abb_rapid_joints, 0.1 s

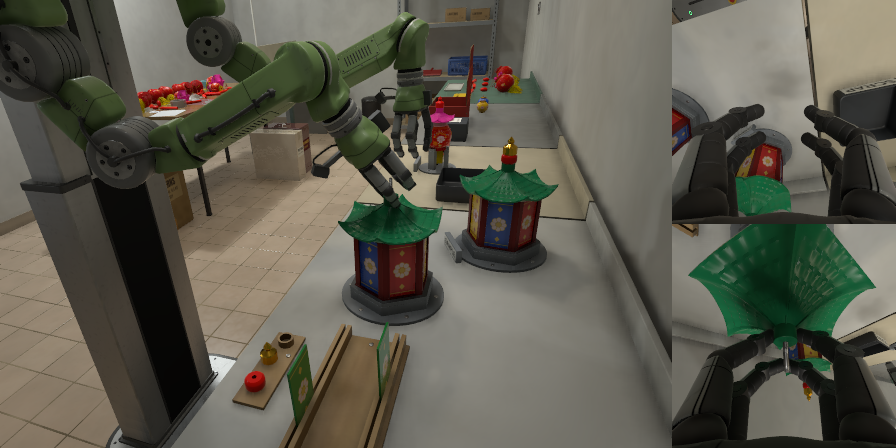R joints -16 -3 26 93 160 101 41, 566 -8 203, 46 33 -82, -58 81 0, 18, tips 18 -15 146, 18 19 146, -18 4 142, -18 -5 142. L joints 17 9 30 75 126 144 2, 534 325 181, 7 -2 -100, 26 97 0, 44, tips 18 30 147, 18 -30 146, -18 -30 147, -18 30 147. Torso joints 813. Base. Camera 704 -679 473, -32 84 -43, 94 33 -6
T_ROB_R: MoveAbsJ [-15.9,-2.6,26.5,92.7,160.2,100.7,41.3], vmax, fine, tool0;
T_ROB_R: g_MoveTo 18.4;
T_ROB_R: Set_thumb [18.1,-15.3,146.3];
T_ROB_R: Set_index [18.4,19.1,146.1];
T_ROB_R: Set_middle [-18.4,4.1,141.6];
T_ROB_R: Set_ring [-18.4,-5.1,141.7];
T_ROB_L: MoveAbsJ [16.9,9.0,30.5,74.8,125.6,143.7,2.5], vmax, fine, tool0;
T_ROB_L: g_MoveTo 43.6;
T_ROB_L: Set_thumb [18.4,29.8,146.9];
T_ROB_L: Set_index [18.4,-29.8,146.2];
T_ROB_L: Set_middle [-18.4,-29.7,147.1];
T_ROB_L: Set_ring [-18.4,29.6,146.8];
Set_torso [813.3];
Set_base [0.0,0.0,0.0];

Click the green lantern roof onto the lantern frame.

T_ROB_R: MoveAbsJ [-15.8,-2.6,26.1,92.5,160.6,100.0,41.4], vmax, fine, tool0;
T_ROB_R: g_MoveTo 3.7;
T_ROB_R: Set_thumb [18.2,20.9,123.7];
T_ROB_R: Set_index [17.9,-31.3,109.2];
T_ROB_R: Set_middle [-18.4,-30.8,114.0];
T_ROB_R: Set_ring [-18.4,29.9,114.1];
T_ROB_L: g_MoveTo 44.1;
T_ROB_L: Set_index [18.4,-30.1,146.3];
T_ROB_L: Set_middle [-18.4,-30.1,146.3];
T_ROB_L: Set_ring [-18.4,30.0,147.2];
Set_base [0.0,0.2,0.0];
